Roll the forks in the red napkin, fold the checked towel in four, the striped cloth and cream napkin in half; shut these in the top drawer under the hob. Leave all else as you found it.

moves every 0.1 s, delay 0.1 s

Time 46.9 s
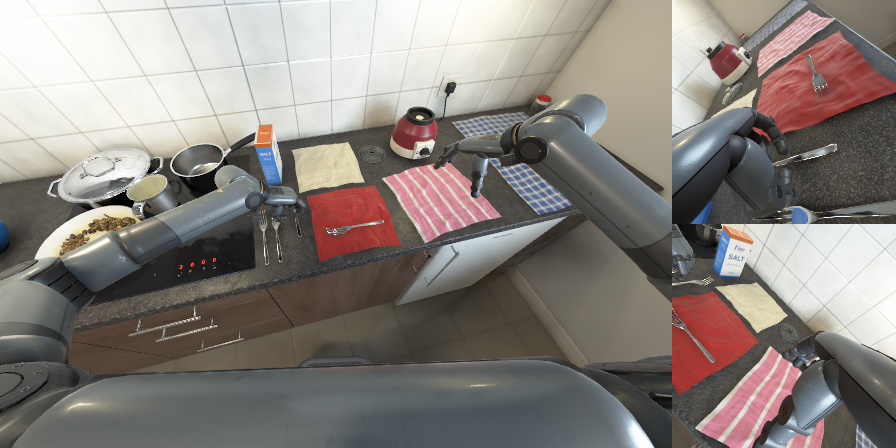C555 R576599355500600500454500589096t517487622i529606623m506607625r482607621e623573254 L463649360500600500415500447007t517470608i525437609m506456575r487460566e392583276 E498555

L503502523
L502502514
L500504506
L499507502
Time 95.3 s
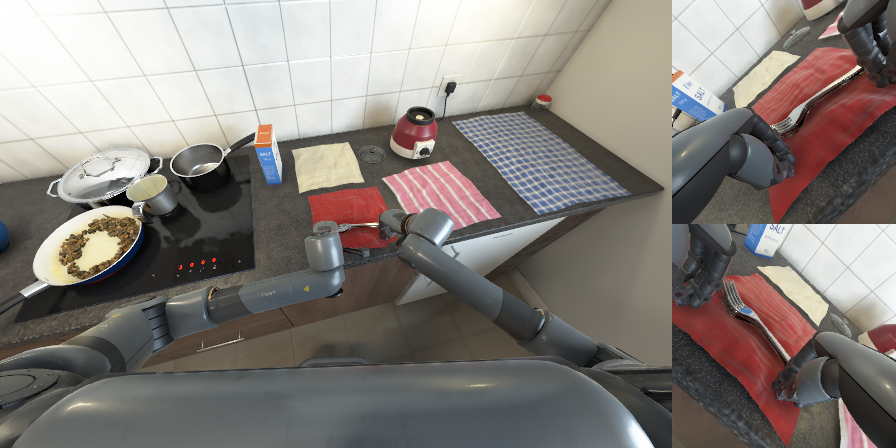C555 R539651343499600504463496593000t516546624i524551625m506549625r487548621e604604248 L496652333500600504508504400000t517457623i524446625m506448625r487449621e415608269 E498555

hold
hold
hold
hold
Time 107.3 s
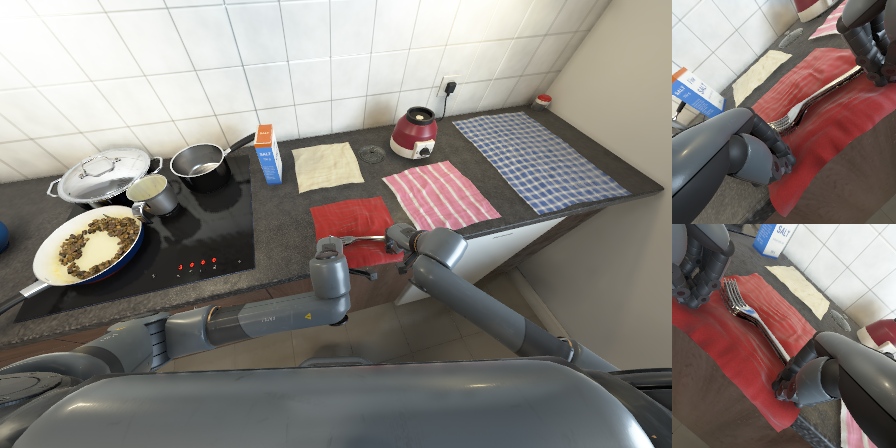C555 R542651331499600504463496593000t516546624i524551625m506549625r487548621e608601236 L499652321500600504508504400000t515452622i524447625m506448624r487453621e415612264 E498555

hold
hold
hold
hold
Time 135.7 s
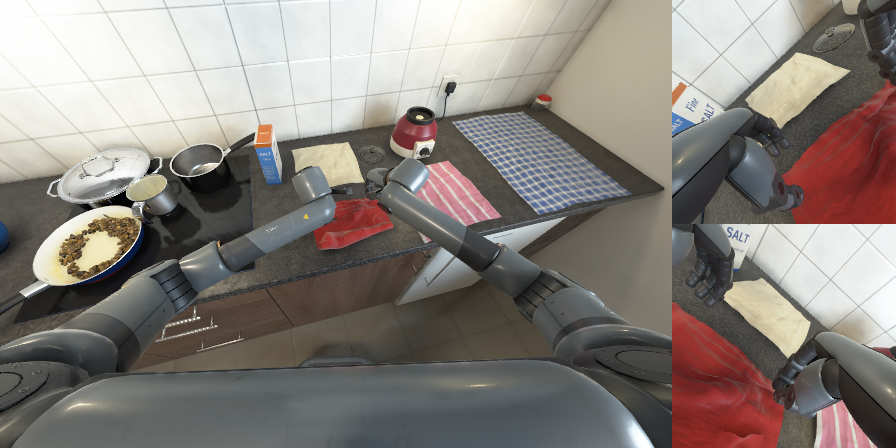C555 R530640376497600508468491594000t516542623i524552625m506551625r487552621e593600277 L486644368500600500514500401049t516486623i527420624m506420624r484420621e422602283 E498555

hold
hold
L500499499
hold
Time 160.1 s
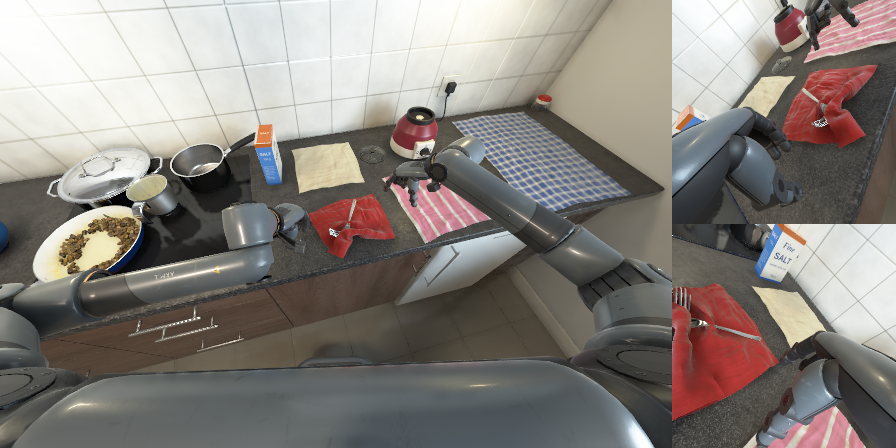C555 R547632370500600500430500571051t517500625i527590627m506544574r487540565e607586276 L474628327500600500470500404040t517482623i526425625m506425624r485425621e384581264 E498555

R465505501500495500500i500503498 L496497493
R467505502500496500500t500503499i500498499 L496498493
R469504502500496500500t500505499i499496500 L496497493
R471504501500495501500t500506499i499495497 L498497493500501500500e500509489
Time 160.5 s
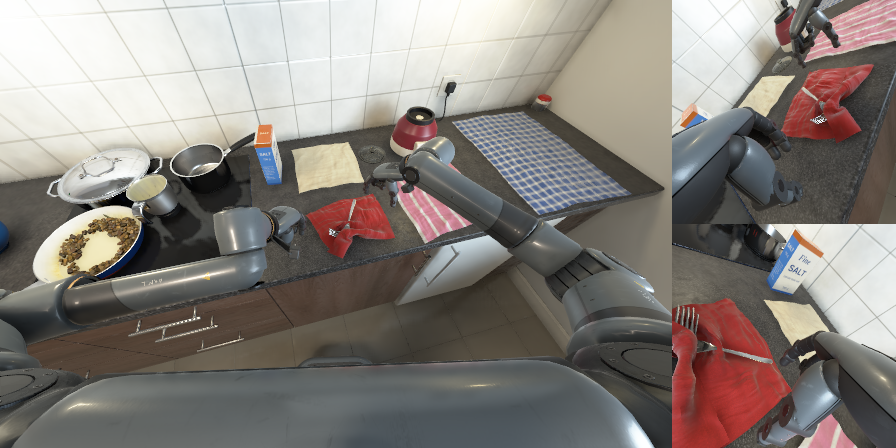C555 R534634371500600499426501567052t517499624i528592625m506544575r487541566e601588281 L472627324500600500471500404040t517482623i526425625m506425624r485425621e382580262 E498555

R474505500501495500500t500503498i499494495 L498497493e510534476
R478505500501496500500t501505494i500495493 L498497493e522552466
R481505499500496500500t500504493i500496493 L496497493e533557461
R484505499500495500500t500504493i500496493 L495498494e541554460
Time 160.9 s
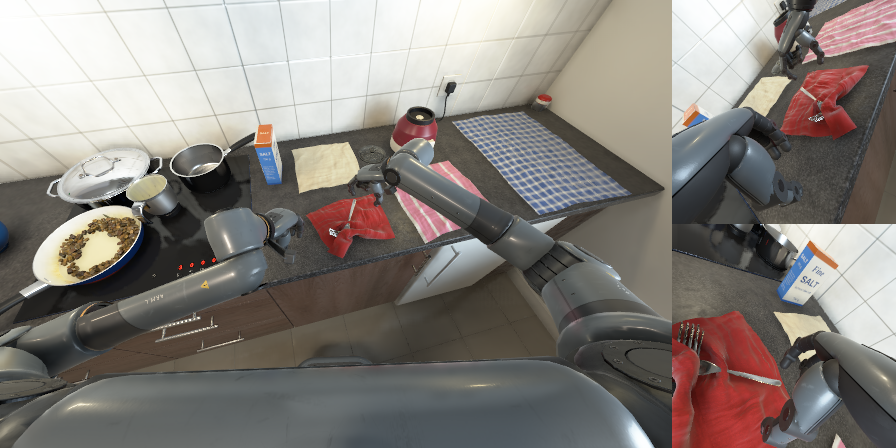C555 R523636372500600500421500562041t517506620i527585619m506544575r487541566e595590285 L471625321501600500469500405040t517482623i526425625m506425624r485425621e386592252 E498555

R487506499500495501500t500504493i500496493 L495498495e546546463
R491505500500496501500t500505493i500495493 L496498495e548538468
R493506500t500505494i500496496 L497498495500501501500e550531471
R494506499500499500500t500505495i500495498 L497498495e552525474
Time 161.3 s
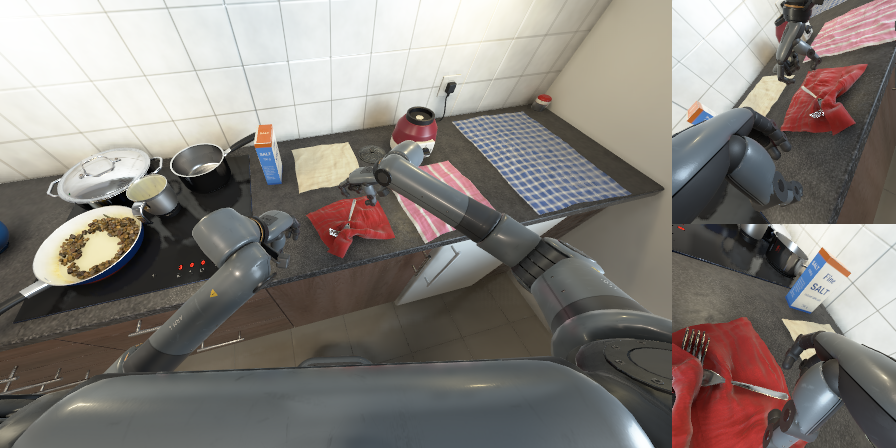C555 R518639372500600500417500556032t517512611i527578610m506544575r487541566e592591288 L469624319501600500469500405040t517482623i526425625m506425624r485425621e405613236 E498555

R495506499t500505498 L497498495500502501500e553519477
R495507499500499500500t500504499i500495500 L497498495e553514480
R495507499t500505499 L497498495500502500500e552509482
R496506499500499500500t500505499i499495499m500500499r500500499 L497498495500502500500e550505485
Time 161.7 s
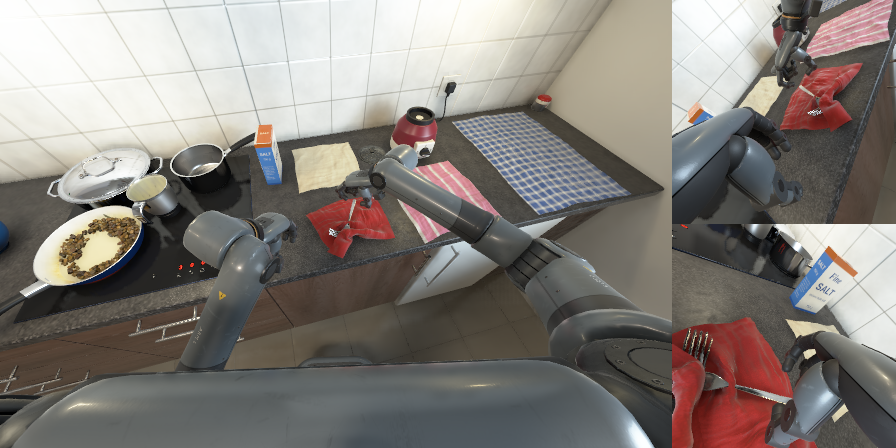C555 R515642371500600499417500555024t517518608i526573609m506544575r487541566e590592288 L467623317500600500467500406040t517482623i526425625m506425624r485425621e428621226 E498555

R496507499500499500500t500501500i500498500m500500501r500499500 L497498496500502501500e548501488
R497507500500498500500t500502500i500495500m500500501 L498499496e537498492
R498507500t500502501r500500501 Le520498496
R498506499t500504500
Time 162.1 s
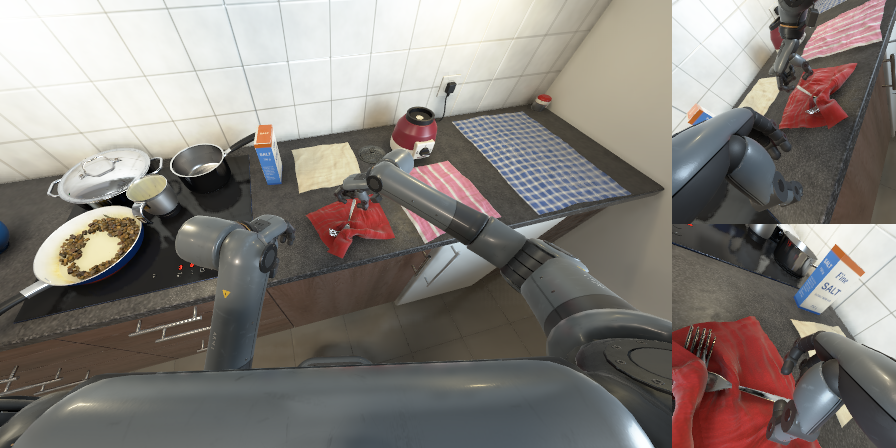C555 R514645371500600499416500554018t517521607i526568609m506544575r487540566e588593289 L466623315500600500465500406040t517482623i526425625m506425624r485425621e448622220 E498555

R498503499t500504500m500500499
Rt500503499i500497499r500500499
Rt500507498i499492497m500500497r500500497
Rt500499500i500499500m500501500r500499500
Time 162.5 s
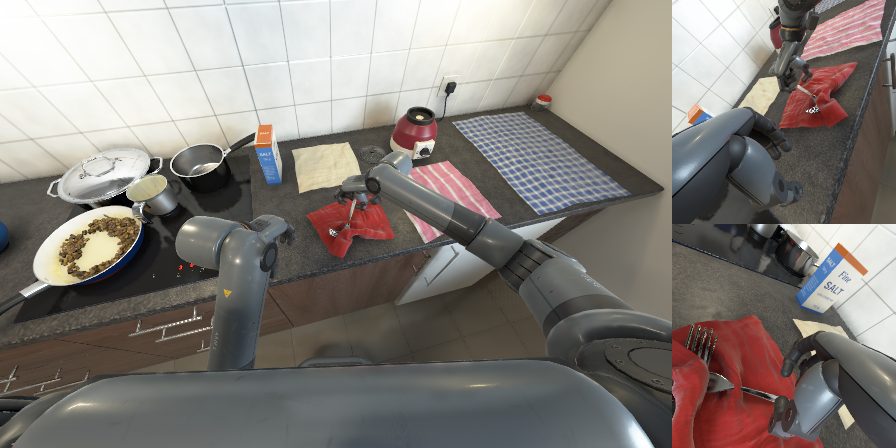C555 R513646371500600499415500553012t518526607i526565608m506544575r487540566e588593288 L466623315500600500465500406040t517482623i526425625m506425624r485425621e450622220 E498555

Rt500499501i500503502m500500501r500500501
hold
Ri500503501
hold
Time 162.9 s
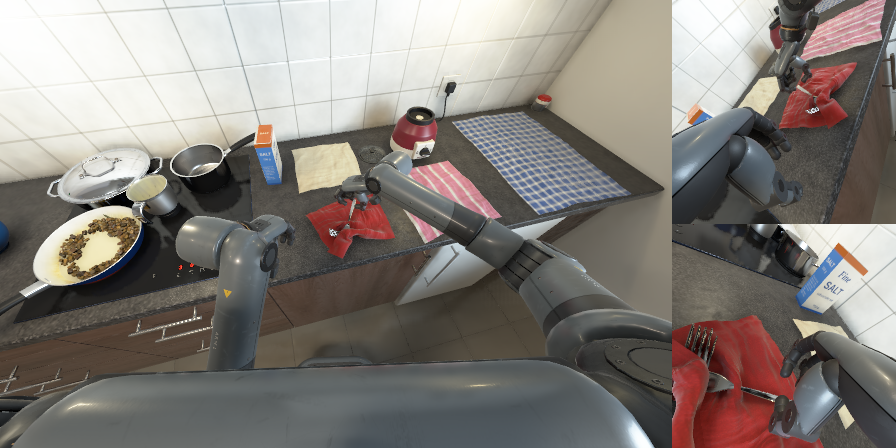C555 R513646371500600499415500553013t517526608i526566609m506544575r487540567e588593288 L466623315500600500465500406040t517482623i526425625m506425624r485425621e450622220 E498555

L501499500
hold
L500500500
R500501500t500503500i500497500
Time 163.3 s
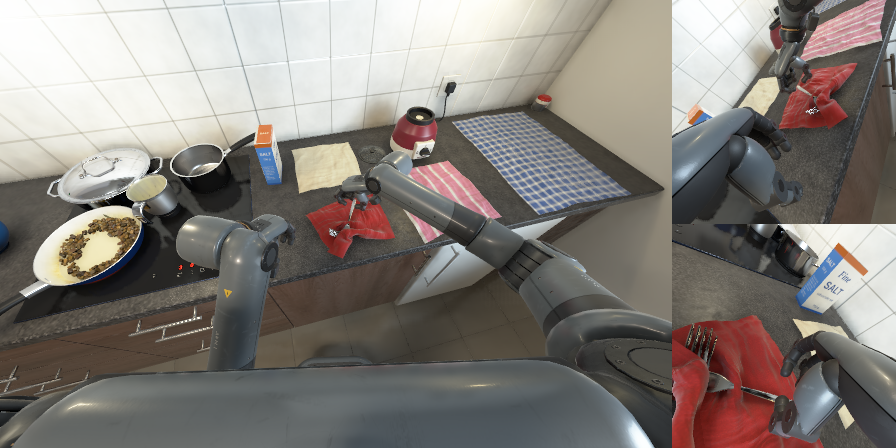C555 R513646371500600499415500553013t517526608i526567609m506544575r487540567e587593288 L467623315500600500465500406040t517482623i526425625m506425624r485425621e450622220 E498555

R501507500501499500500t500505498i499496498m500500499r500500499
R502512501t500502500i500498500m500500499r500501500
R502513501t500502499i500497499r500500499
R501511501t501507498i500493497m500500498r500500498
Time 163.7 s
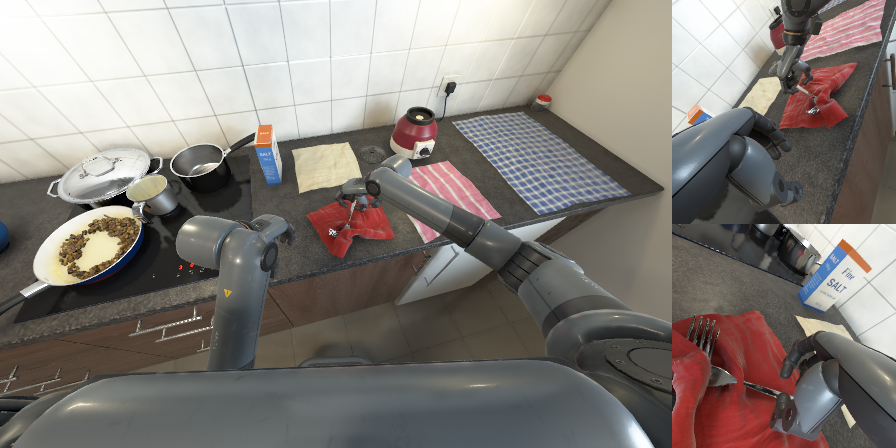C555 R514650371500600500415500553008t517529607i525564609m506544574r487541566e587595288 L466623315500600500465500406040t517482623i526425625m506425624r485425621e450622220 E498555

R501509500t500499500i500499500m500500501r500499500
R500506500t500504499i499496499m500500499r500500499
R500505500t499497501i500504502m500500501r500500502
R500504500m500500501
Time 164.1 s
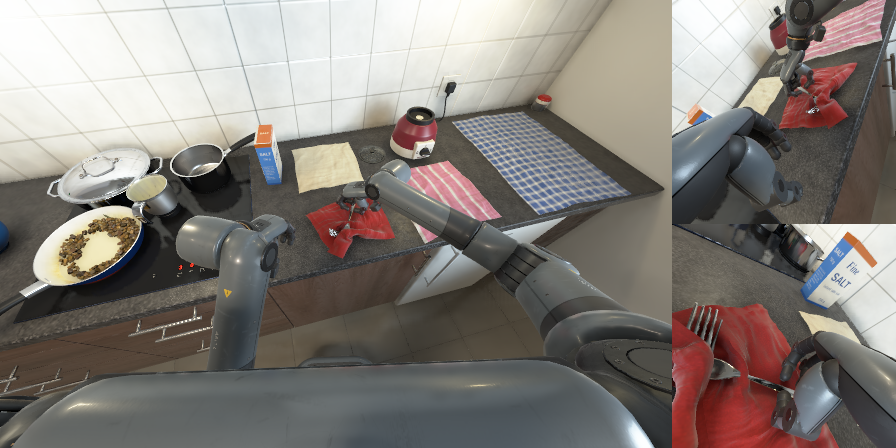C555 R514653371500600500415500553003t518532606i525559607m506544574r487540565e586595288 L466623315500600500465500406040t517482623i526425625m506425624r485425621e450622220 E498555

hold
hold
Rt500499501
hold
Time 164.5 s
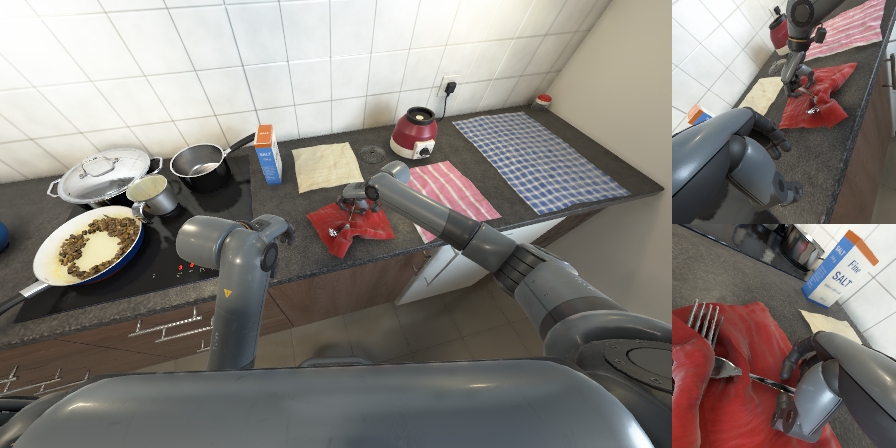C555 R514654371500600500415500553007t517530607i525563609m506544575r487540567e586596288 L466623315500600500465500406040t517482623i526425625m506425624r485425621e450622220 E498555

hold
R500501500
R500502500
hold
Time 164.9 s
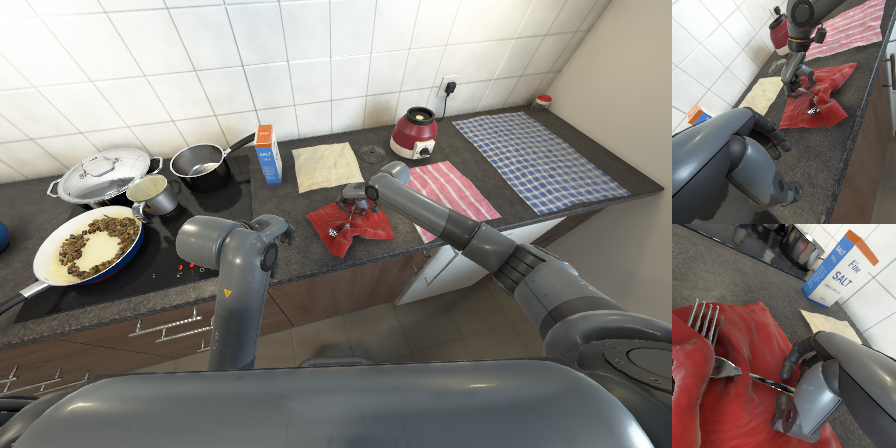C555 R514654371500600500415500553008t517529608i525563609m506544575r487540567e586596288 L466623315500600500465500406040t517482623i526425625m506425624r485425621e450622220 E498555

hold
hold
Rt500505500i499495500
hold
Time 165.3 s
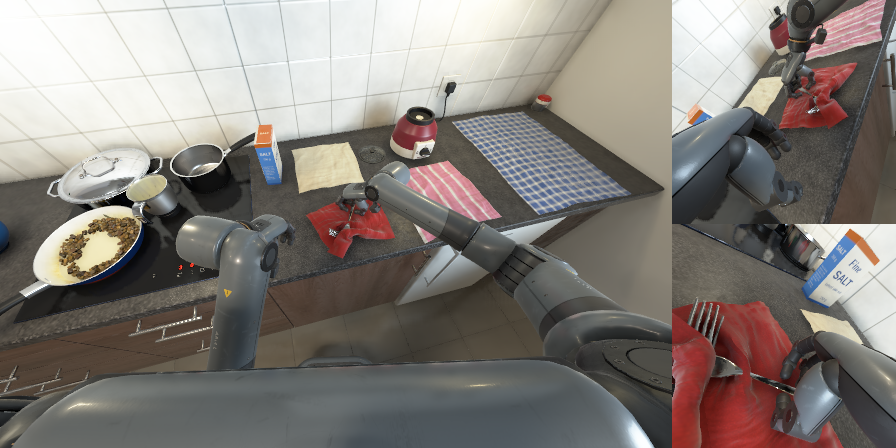C555 R514655371500600500415500553008t517529608i525563609m506544575r487540567e586596288 L466623315500600500465500406040t517482623i526425625m506425624r485425621e450622220 E498555

hold
Rt500503500i499495500
hold
Rt500503500i499495500
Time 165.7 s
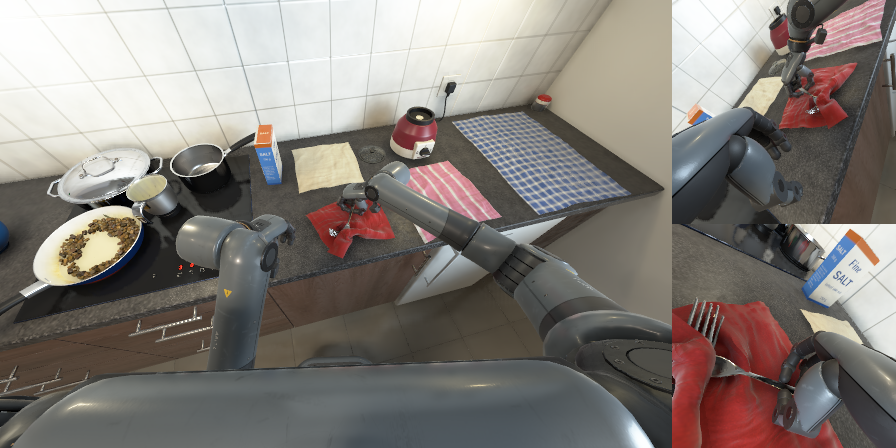C555 R514655371500600500415500553000t517534608i525557609m506544575r487540567e586596288 L466623315500600500465500406040t517482623i526425625m506425624r485425621e450622220 E498555

Rt500500499i500499499
Rt501503498i500496498m500500498r500500498
Rt501504498i500496498m500500497r500500497
hold
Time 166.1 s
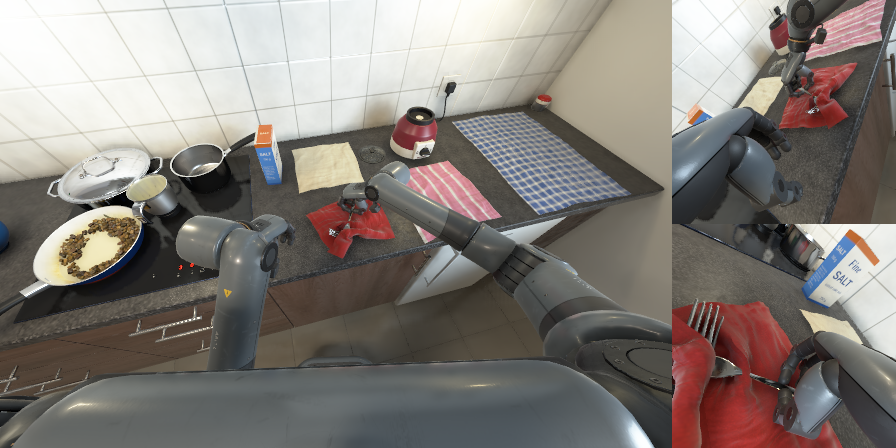C555 R514654371500600500415500553000t517535607i525555609m506544574r487540566e586596288 L466623315500600500465500406040t517482623i526425625m506425624r485425621e450622220 E498555

Rm500500497r500500497
Rm500500497r500500497
Rm500500497r500500497
R500500500m500500497r500500497
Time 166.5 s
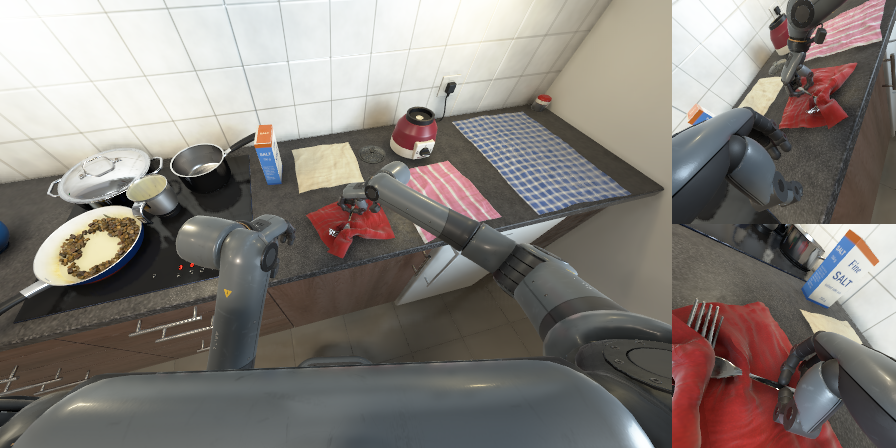C555 R514654371500600500415500553000t517536607i525554609m506544570r487540562e586596288 L466623315500600500465500406040t517482623i526425625m506425624r485425621e450622220 E498555

R500498501
R500496501m500500497r500501498
R500496501
R500497501500501500500
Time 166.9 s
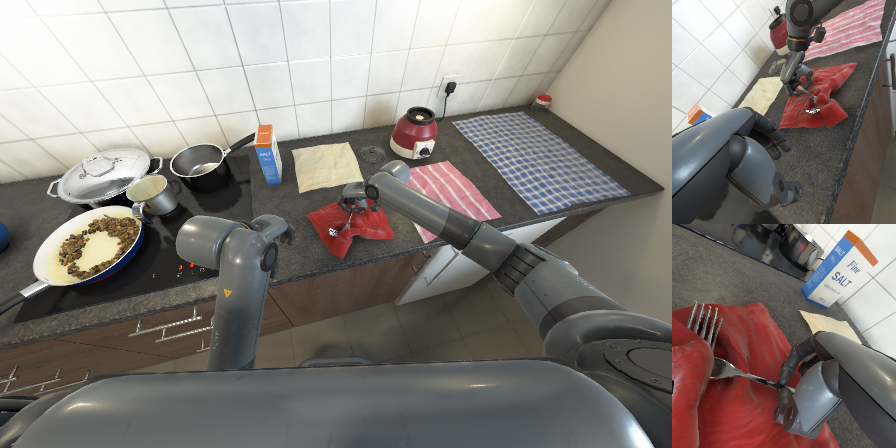C555 R514653372500600500415500553000t517536607i525554609m506544566r487541559e586595288 L466623315500600500465500406040t517482623i526425625m506425624r485425621e450622220 E498555

R501497500500504500500t501504499i500496498m500501499r500501499
R503498499500507500500
R505499498501508500500
R507499497501508500500
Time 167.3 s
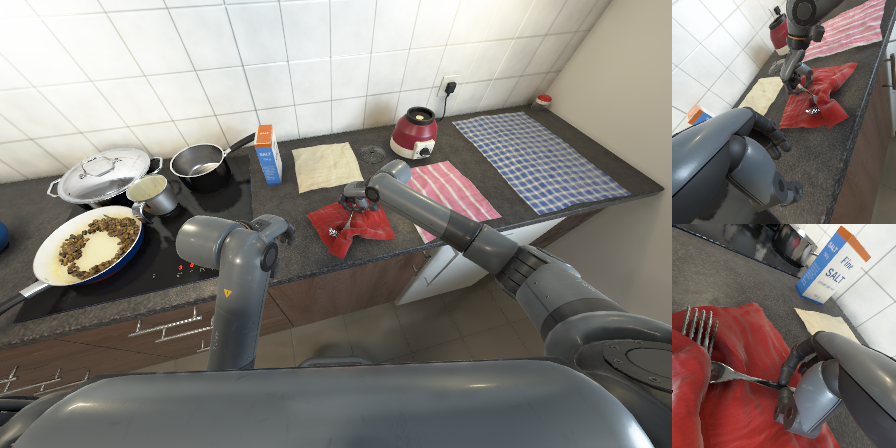C555 R515652371500600500419500559000t517536608i525554609m506545565r487542558e587596287 L466623315500600500465500406040t517482623i526425625m506425624r485425621e450622220 E498555

R509499497500508500500
R507500498500506500500
R503500499
hold
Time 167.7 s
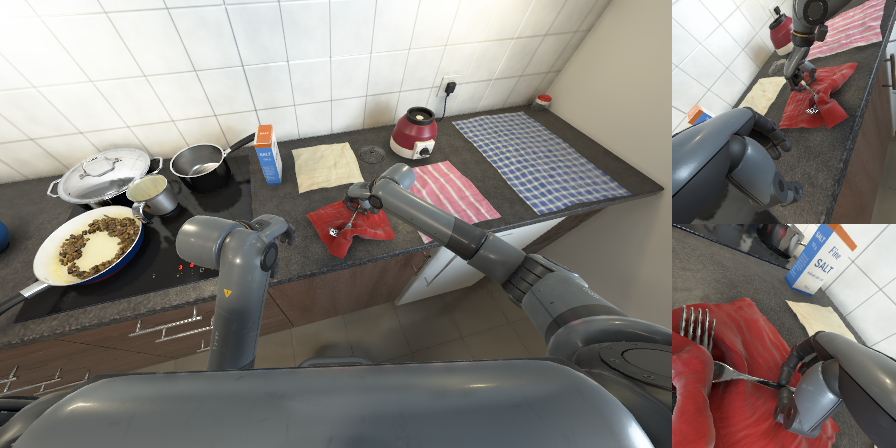C555 R518652370500600501425499566000t517536608i525554609m506545565r487542558e589598283 L466623315500600500465500406040t517482623i526425625m506425624r485425621e450622220 E498555

hold
R504501498500505500500
R508501496500510500500
R509500494500511500500
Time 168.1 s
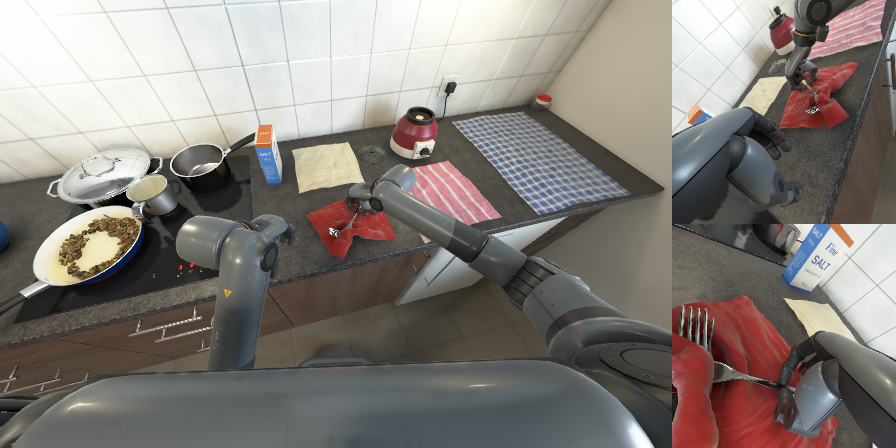C555 R519653370500600501429500570000t517536608i525554609m506545565r487542558e590598282 L466623315500600500465500406040t517482623i526425625m506425624r485425621e450622220 E498555

R508500494500511500500
R508500495500511500500
R507501494500511500500
R507501494500512500500
